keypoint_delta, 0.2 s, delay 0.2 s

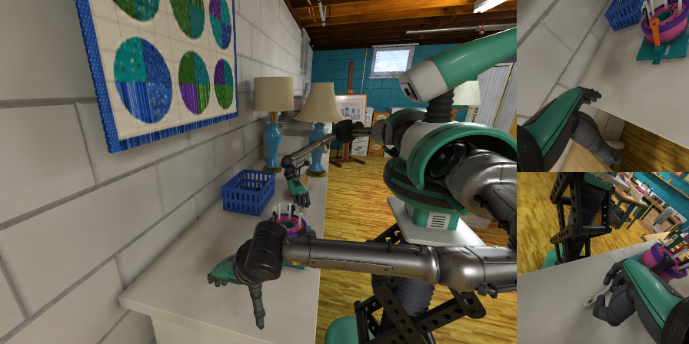R 206 523 985, 14 99 4, 32 -1 -95, 11, tips 17 28 106, 17 66 107, 7 44 74, -10 41 66, -22 39 59. L -36 412 370, -1 100 -1, 56 -1 -83, 96, tips 15 17 120, 21 -111 122, 4 -112 123, -12 -112 118, -28 -109 99. Base. Camera 548, 0 34 94, 100 1 0

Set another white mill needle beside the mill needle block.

R493500522536496477500497475t500500500i501500501m500500500r500500500l500500500 L500500500t500500500m501500500r500500500l500500500 B500500500
